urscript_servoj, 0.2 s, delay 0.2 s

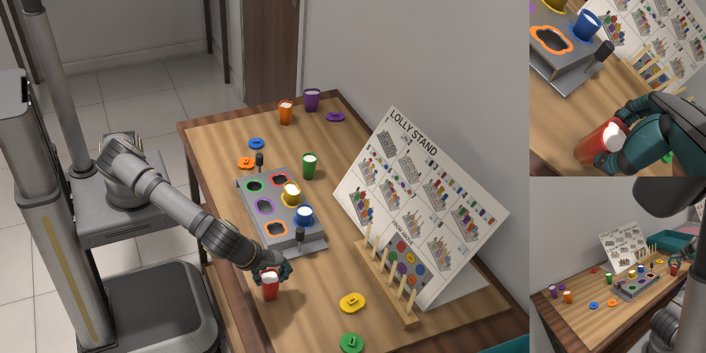R joints 99 52 48 61 -2 62 -67, 306 -485 76, 0 0 -100, 100 -3 0, 37, tips 12 13 105, 20 63 106, 6 62 106. Torso joints 422. Base. Camera 49 -1163 1046, 25 70 -67, 94 -34 0
servoj([1.7242, 0.9007, 0.8297, 1.0718, -0.0281, 1.0835, -1.1736])
rq_move(139)
set_thumb([0.012, 0.013, 0.105])
set_index([0.020, 0.063, 0.106])
set_middle([0.006, 0.062, 0.106])
set_torso([0.422])
set_base([0.000, 0.000, 0.0000])

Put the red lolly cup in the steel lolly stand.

servoj([1.7216, 0.8948, 0.8304, 1.0580, -0.0270, 1.0999, -1.1682])
rq_move(193)
set_thumb([0.014, 0.030, 0.101])
set_index([0.019, 0.056, 0.105])
set_middle([0.005, 0.053, 0.104])
set_base([0.000, 0.000, -0.0001])
